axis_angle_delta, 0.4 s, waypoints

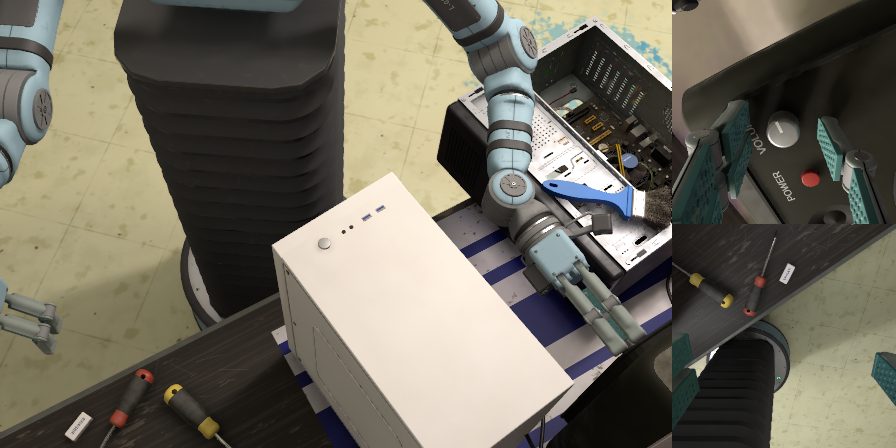R 553 -212 1126, 0 0 -100, 0 -100 0, 120. L 488 548 1122, 81 59 0, -25 34 -91, 51. Camera 845 230 2023, -47 -4 -88, -9 100 0

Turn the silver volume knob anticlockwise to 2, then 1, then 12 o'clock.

right position: 0.0 0.0 0.0
left position: -0.1 0.0 0.0; rotation: -0.55 0.66 -0.51 0.1; gripper: 1.1
